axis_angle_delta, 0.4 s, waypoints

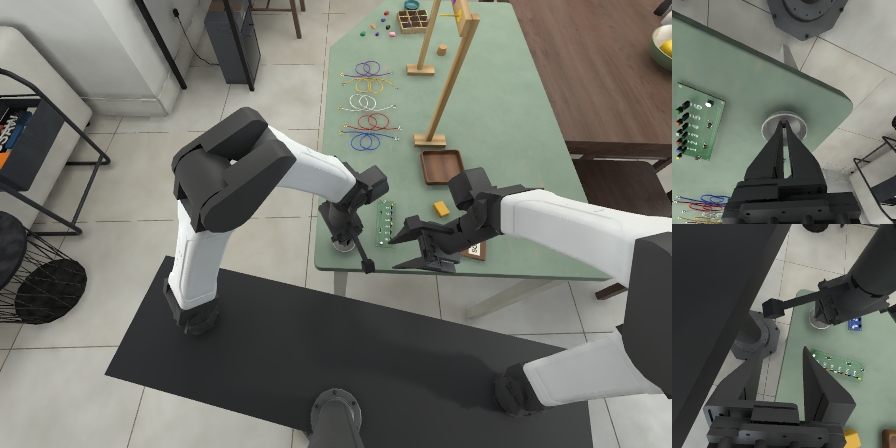R 265 -54 136, -17 54 -83, 95 31 0, 52. L 315 59 18, 13 11 -98, -65 76 0, 5. Camera 15 14 726, 44 10 -89, 23 -97 0

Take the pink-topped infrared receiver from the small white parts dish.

right position: 1.6 1.3 -0.6; rotation: -0.30 0.96 -0.01 0.5
left position: -0.2 0.1 1.6; rotation: -0.51 0.70 -0.50 2.4; gripper: 0.0
